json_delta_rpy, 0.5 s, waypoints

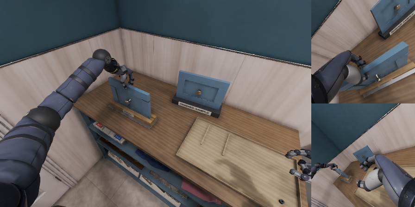R 410 -322 260, 13 97 -19, 99 -11 12, 36, tips 15 21 124, 23 72 126, 6 72 125, -10 40 66, -22 39 60. L 681 342 221, 0 2 -100, -95 31 1, 14, tips 16 -32 124, 24 -60 126, 7 -60 126, -10 -43 56, -22 -42 51. Base. Head 16 43. Camera 130 23 667, 70 20 -68, 28 -96 0

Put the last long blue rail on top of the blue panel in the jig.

{"right": {"position": {"x": -0.2, "y": -0.1, "z": 0.0}, "thumb": {"thumb_x": 0.1, "thumb_y": -0.2, "thumb_z": 0.0}, "index": {"index_x": -0.2, "index_y": -0.3, "index_z": 0.0}, "middle": {"middle_x": 0.0, "middle_y": 0.1, "middle_z": 0.0}, "ring": {"ring_x": 0.0, "ring_y": -0.8, "ring_z": -0.5}, "little": {"little_x": 0.0, "little_y": -0.2, "little_z": -0.8}}, "left": {"position": {"x": 2.5, "y": -0.8, "z": -7.3}, "grip": 0.00, "thumb": {"thumb_x": 1.6, "thumb_y": -17.5, "thumb_z": -6.0}, "index": {"index_x": -1.9, "index_y": 10.4, "index_z": -3.4}, "middle": {"middle_x": -0.7, "middle_y": 8.8, "middle_z": -3.6}, "ring": {"ring_x": -0.1, "ring_y": -0.3, "ring_z": -0.1}, "little": {"little_x": 0.7, "little_y": 0.8, "little_z": 0.8}}}
